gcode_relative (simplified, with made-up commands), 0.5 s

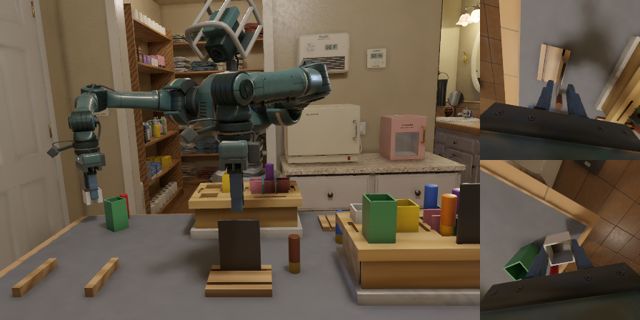R 506 -217 97, 0 1 -100, -43 -90 -1, 43. L 612 331 164, -1 0 -100, -91 -41 1, 26. Base. Camera 1169 648 365, -86 -48 -18, -48 88 -4

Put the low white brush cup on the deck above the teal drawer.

T1 G91 G1 X-43.4 Y94.4 Z49.5 A0.3 B-1.7 C14.8 S32.8
